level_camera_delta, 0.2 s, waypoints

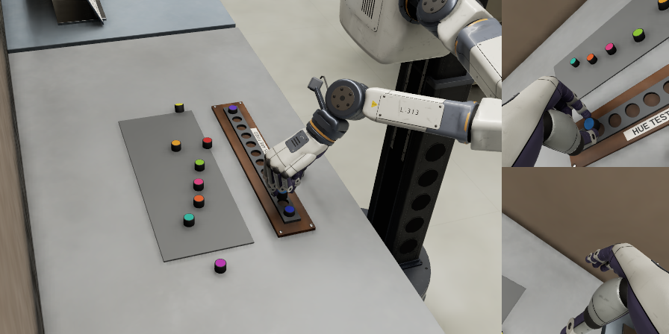R -222 550 1284, 0 100 0, -94 0 -33, 96, tips 15 -12 123, 21 106 124, 4 106 125, -13 107 122, -28 104 102. L 103 837 960, 0 100 0, 94 0 33, 8, tips 15 -30 124, 15 -61 126, 7 -45 63, -10 -43 56, -22 -42 51. Camera 887, 3 63 77, 100 -5 0

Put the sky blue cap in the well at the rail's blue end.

R499500500 L506505501500500500492t501492498i501509498m500500500r500500500l501501500
